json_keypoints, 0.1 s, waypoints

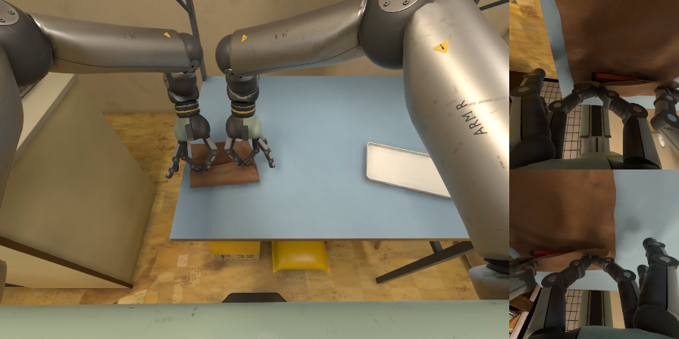R 529 26 45, -28 2 -96, 10 -99 -5, 0, tips 0 -13 145, 23 78 145, 0 3 146, -23 78 145. L 509 147 44, -49 -11 -86, 15 -99 4, 0, tips 0 12 144, 23 -78 145, 0 -4 143, -23 -87 141. Base. Camera 128 0 574, 57 -1 -82, -1 -100 0
{"right": {"points": [562.4, 24.0, 160.2, 527.6, 36.3, 45.5, 529.6, 16.5, 44.5], "thumb": [0.0, -13.0, 145.1], "index": [23.0, 78.1, 145.1], "middle": [0.0, 3.2, 146.2], "ring": [-23.0, 78.0, 145.2]}, "left": {"points": [567.7, 160.3, 147.4, 510.4, 136.7, 44.1, 507.4, 156.5, 43.2], "thumb": [0.0, 12.4, 143.8], "index": [23.0, -78.0, 145.2], "middle": [0.0, -4.1, 142.8], "ring": [-23.0, -86.8, 141.5]}, "base": [0.0, 0.0, 0.000]}

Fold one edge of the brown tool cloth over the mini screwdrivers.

{"right": {"points": [562.7, 21.3, 160.4, 528.3, 33.7, 45.7, 530.4, 13.7, 44.7], "thumb": [0.0, -16.5, 144.1], "index": [23.0, 94.6, 135.4], "middle": [0.0, 12.7, 145.7], "ring": [-23.0, 97.5, 133.0]}, "left": {"points": [566.0, 163.4, 147.2, 509.3, 138.5, 43.8, 505.8, 161.1, 42.8], "thumb": [0.0, 17.0, 143.8], "index": [23.0, -96.6, 133.9], "middle": [0.0, -14.1, 145.3], "ring": [-23.0, -98.0, 132.9]}, "base": [0.0, -0.3, 0.000]}
